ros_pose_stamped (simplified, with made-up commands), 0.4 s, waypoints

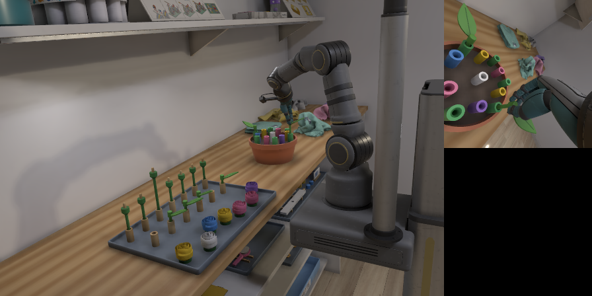R 364 -325 166, -20 -4 -98, 25 -97 -1, 7, tips 13 29 105, 20 48 106, 6 49 105. Base. Camera -167 1029 524, 51 -81 -30, -85 -51 -8
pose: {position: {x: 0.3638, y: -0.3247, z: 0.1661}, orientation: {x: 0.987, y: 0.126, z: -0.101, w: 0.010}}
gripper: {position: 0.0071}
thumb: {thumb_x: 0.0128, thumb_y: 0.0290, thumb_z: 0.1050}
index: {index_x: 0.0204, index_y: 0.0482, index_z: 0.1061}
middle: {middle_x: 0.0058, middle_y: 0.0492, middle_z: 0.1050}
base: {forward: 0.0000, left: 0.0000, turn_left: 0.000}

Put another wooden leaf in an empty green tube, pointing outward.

pose: {position: {x: 0.3644, y: -0.3249, z: 0.1424}, orientation: {x: 0.987, y: 0.122, z: -0.100, w: 0.009}}
gripper: {position: 0.0000}
thumb: {thumb_x: 0.0138, thumb_y: 0.0360, thumb_z: 0.1030}
index: {index_x: 0.0194, index_y: 0.0424, index_z: 0.1042}
middle: {middle_x: 0.0048, middle_y: 0.0472, middle_z: 0.1050}
base: {forward: 0.0003, left: -0.0002, turn_left: 0.001}
